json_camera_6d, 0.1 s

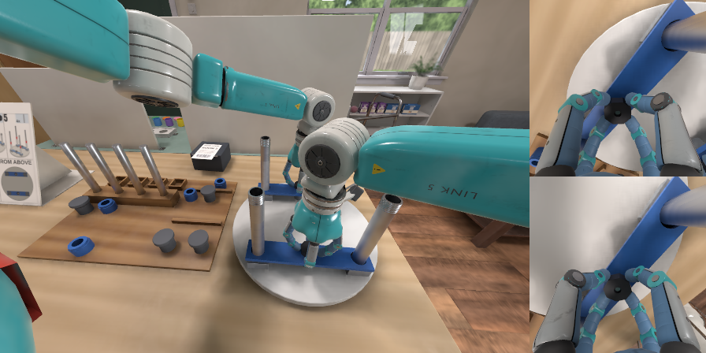R 87 140 348, 0 81 59, -26 57 -78, 30, tips 0 -22 124, 22 0 124, 0 22 123, -22 0 123. L 102 22 509, -1 81 59, 97 15 -19, 30, tips 0 22 123, 22 0 124, 0 -22 124, -22 0 123. Base. Head 32 36. Camera 1174, 0 -81 -59
{"right": {"position": [0.087, 0.140, 0.348], "rotation": [0.965, 0.151, -0.212, -0.261, 0.570, -0.779], "gripper": 0.030, "thumb": [0.000, -0.022, 0.124], "index": [0.022, 0.000, 0.124], "middle": [0.000, 0.022, 0.123], "ring": [-0.022, 0.000, 0.123]}, "left": {"position": [0.102, 0.022, 0.509], "rotation": [0.242, -0.569, 0.786, 0.970, 0.151, -0.189], "gripper": 0.030, "thumb": [0.000, 0.022, 0.123], "index": [0.022, 0.000, 0.124], "middle": [0.000, -0.022, 0.124], "ring": [-0.022, 0.000, 0.123]}, "base": [0.000, 0.000, 0.000], "head": [0.558, 0.629]}

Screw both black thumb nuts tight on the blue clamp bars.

{"right": {"position": [0.088, 0.140, 0.348], "rotation": [0.983, -0.109, 0.145, 0.182, 0.579, -0.795], "gripper": 0.035, "thumb": [0.000, -0.025, 0.123], "index": [0.024, 0.000, 0.123], "middle": [0.000, 0.024, 0.123], "ring": [-0.024, 0.000, 0.123]}, "left": {"position": [0.102, 0.023, 0.509], "rotation": [-0.207, -0.581, 0.787, 0.978, -0.116, 0.172], "gripper": 0.034, "thumb": [0.000, 0.025, 0.123], "index": [0.024, 0.000, 0.123], "middle": [0.000, -0.024, 0.123], "ring": [-0.025, 0.000, 0.123]}, "base": [0.000, 0.000, 0.000], "head": [0.558, 0.629]}
